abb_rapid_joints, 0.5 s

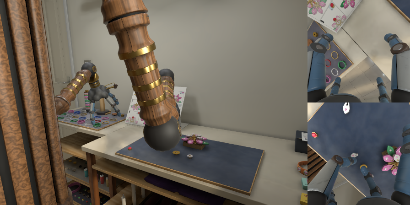R joints 48 13 -73 109 14 -113 111, 534 -109 90, -2 0 -100, 16 -99 0, 25, tips 0 -22 179, 146 0 158, 0 22 179, -145 0 158. L joints 6 0 10 120 5 -100 76, 582 355 144, 34 0 -94, 0 -100 0, 195, tips 0 110 179, 110 0 179, 0 -110 179, -110 0 179. Torso joints 491. Base. Camera -298 -603 470, 81 55 -21, 55 -83 -4
T_ROB_R: MoveAbsJ [48.0,13.4,-73.4,108.7,14.2,-112.8,111.0], vmax, fine, tool0;
T_ROB_R: g_MoveTo 24.6;
T_ROB_R: Set_thumb [0.0,-22.5,179.4];
T_ROB_R: Set_index [145.6,0.0,157.5];
T_ROB_R: Set_middle [0.1,21.7,179.2];
T_ROB_R: Set_ring [-145.4,0.0,158.2];
T_ROB_L: MoveAbsJ [6.1,-0.3,9.5,120.1,5.4,-100.4,76.2], vmax, fine, tool0;
T_ROB_L: g_MoveTo 195.4;
T_ROB_L: Set_thumb [0.0,109.8,178.8];
T_ROB_L: Set_index [109.7,0.0,178.9];
T_ROB_L: Set_middle [0.0,-109.8,178.8];
T_ROB_L: Set_ring [-109.8,0.0,178.8];
Set_torso [491.4];
Set_base [0.0,0.0,0.0];

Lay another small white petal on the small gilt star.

T_ROB_R: MoveAbsJ [49.9,6.3,-73.5,107.4,6.3,-109.2,119.5], vmax, fine, tool0;
T_ROB_R: g_MoveTo 24.1;
T_ROB_R: Set_thumb [0.0,-22.6,179.3];
T_ROB_R: Set_index [145.1,0.0,157.7];
T_ROB_R: Set_middle [0.1,21.6,179.2];
T_ROB_R: Set_ring [-146.1,0.0,157.8];
T_ROB_L: MoveAbsJ [6.1,-0.3,9.5,120.0,5.4,-100.3,76.2], vmax, fine, tool0;
Set_base [-0.1,0.0,0.0];
